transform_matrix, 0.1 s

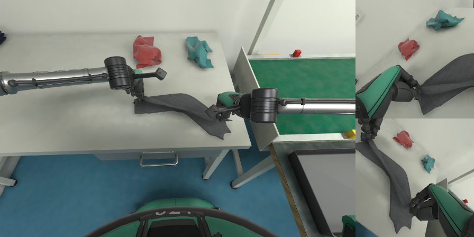R 412 -170 845, 0 0 -100, 100 10 0, 0, tips 15 40 125, 22 52 126, 5 52 125, -12 47 122, -28 49 109. L 528 114 847, 1 1 -100, -100 -5 -1, 0, tips 16 -40 125, 22 -53 127, 3 -46 125, -13 -47 122, -28 -49 109. Base. Head -3 52. Camera 117 -4 1307, 54 -3 -84, -5 -100 1
right matrix: -0.096 0.995 -0.005 0.412 0.995 0.096 -0.001 -0.170 -0.001 -0.005 -1.000 0.845; gripper: 0.000; thumb: 0.015 0.040 0.125; index: 0.022 0.052 0.126; middle: 0.005 0.052 0.125; ring: -0.012 0.047 0.122; little: -0.028 0.049 0.109
left matrix: 0.050 -0.999 0.011 0.528 -0.999 -0.050 0.007 0.114 -0.007 -0.011 -1.000 0.847; gripper: 0.000; thumb: 0.016 -0.040 0.125; index: 0.022 -0.053 0.127; middle: 0.003 -0.046 0.125; ring: -0.013 -0.047 0.122; little: -0.028 -0.049 0.109
base: 0.000 0.000 0.000
head: -0.051 0.901

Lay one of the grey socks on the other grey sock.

right matrix: -0.096 0.995 -0.005 0.402 0.995 0.096 -0.001 -0.171 0.000 -0.005 -1.000 0.825; thumb: 0.019 0.076 0.107; index: 0.019 0.034 0.117; middle: 0.005 0.043 0.120; ring: -0.012 0.048 0.122; little: -0.028 0.050 0.109
left matrix: 0.050 -0.999 0.010 0.519 -0.999 -0.050 0.006 0.115 -0.006 -0.010 -1.000 0.826; thumb: 0.019 -0.075 0.107; index: 0.019 -0.031 0.116; middle: 0.005 -0.038 0.120; ring: -0.013 -0.047 0.121
head: -0.053 0.901
